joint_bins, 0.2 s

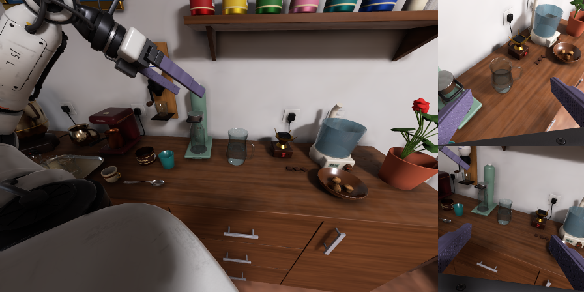R joints 61 38 6 140 -79 92 26, 322 -99 405, 43 84 -32, 89 -46 -2, 128. L joints 88 116 -35 119 -66 83 19, 328 462 396, 78 -6 -62, 3 -99 13, 128. Torso joints 346. Camera 127 69 486, 53 65 -54, 77 -63 0

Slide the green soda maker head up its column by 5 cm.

128 128 128 128 128 128 128 255 101 117 139 117 109 138 148 255 128
